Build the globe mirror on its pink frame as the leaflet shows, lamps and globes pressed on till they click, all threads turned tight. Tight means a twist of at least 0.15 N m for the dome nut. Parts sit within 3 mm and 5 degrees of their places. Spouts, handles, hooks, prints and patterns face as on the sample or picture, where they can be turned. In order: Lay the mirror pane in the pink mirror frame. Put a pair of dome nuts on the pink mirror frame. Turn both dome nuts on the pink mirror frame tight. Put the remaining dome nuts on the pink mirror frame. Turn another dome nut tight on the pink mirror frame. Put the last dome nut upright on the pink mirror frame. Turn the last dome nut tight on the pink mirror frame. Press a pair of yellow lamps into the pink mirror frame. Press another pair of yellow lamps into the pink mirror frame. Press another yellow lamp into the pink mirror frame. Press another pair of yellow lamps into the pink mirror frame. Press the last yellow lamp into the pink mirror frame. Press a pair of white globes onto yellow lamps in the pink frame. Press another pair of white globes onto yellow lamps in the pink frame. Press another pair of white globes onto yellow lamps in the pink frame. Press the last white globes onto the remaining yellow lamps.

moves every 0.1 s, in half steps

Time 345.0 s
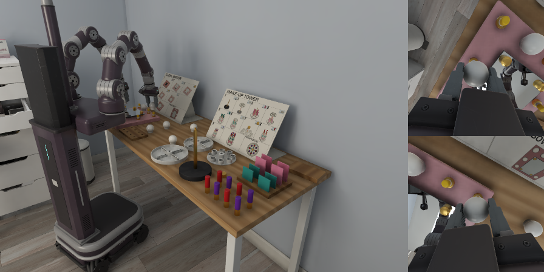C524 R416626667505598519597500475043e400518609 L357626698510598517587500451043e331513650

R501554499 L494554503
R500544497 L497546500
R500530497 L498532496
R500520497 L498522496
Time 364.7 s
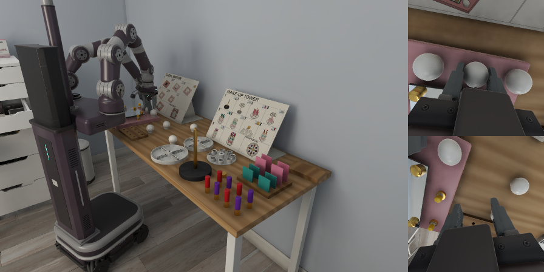C524 R416619641501600501595500467052e400509598 L403638683516598512560500420043e358529648

L499518499
L500520500
L500524500
R501500501
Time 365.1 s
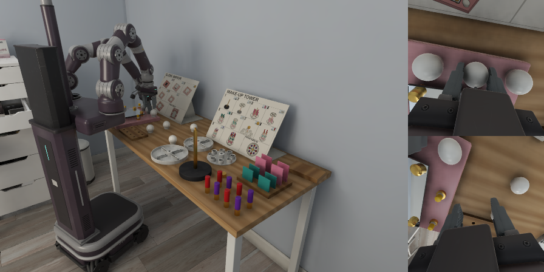C524 R416619641501600501595500467052e400509598 L403638683517598512560500420043e358529648

L499524499
hold
hold
hold
L499510499
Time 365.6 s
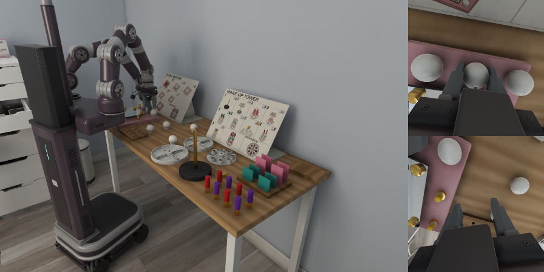C524 R416619641501600501594500467052e400509598 L403638683517598513560500420043e358529648

L499502499499500501510
L499500499
L499498499
hold
